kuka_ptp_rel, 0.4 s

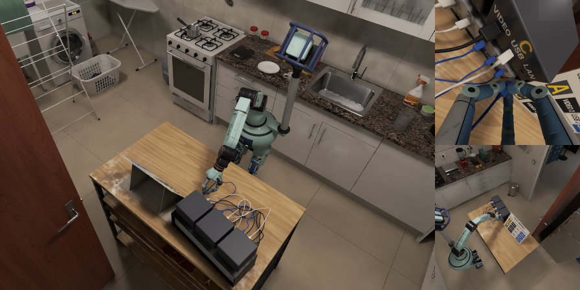R joints -19 39 77 146 -29 -70, 700 174 159, 58 -5 -81, 30 -91 28, 8, tips 0 -13 145, 6 3 143, -13 9 146. Torso joints 291. Base. Camera 1478 800 1574, -56 -41 -72, -64 76 6

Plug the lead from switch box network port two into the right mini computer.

PTP_REL {A1 0.02, A2 -0.08, A3 0.17, A4 -0.65, A5 0.36, A6 0.57}
GRIP(0.0)
SET_thumb({thumb_x 0.0, thumb_y 0.1, thumb_z 0.4})
SET_index({index_x -1.4, index_y -0.9, index_z 0.0})
SET_middle({middle_x 0.9, middle_y -0.4, middle_z -1.0})
